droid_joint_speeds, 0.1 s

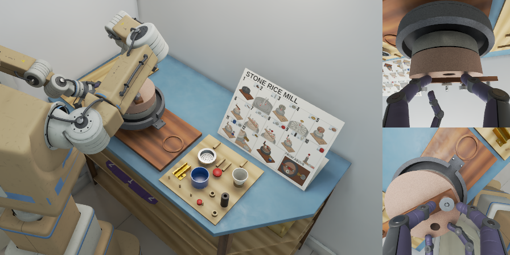R joints 107 21 -119 79 -70 18 -38, 461 -240 233, 1 0 -100, -99 -11 -1, 34, tips 0 -26 146, 0 25 147. L joints 84 -6 -118 83 -15 -36 25, 461 -145 200, 55 -60 -58, 73 68 0, 50, tips 0 34 146, 0 -33 146. Torso joints 592. Base. Camera -493 -644 1229, 63 13 -77, 20 -98 0

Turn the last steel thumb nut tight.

[-0.08, 0.00, -0.01, 0.00, 0.05, -0.07, 0.01, 0.72, 0.000, 0.000, 0.000, 0.000, 0.000, 0.000, 0.00, 0.00, 0.00, 0.00, 0.00, 0.00, 0.00, 0.60, 0.000, 0.000, 0.000, 0.000, 0.000, 0.000, 0.000, 0.000, 0.000, 0.00]
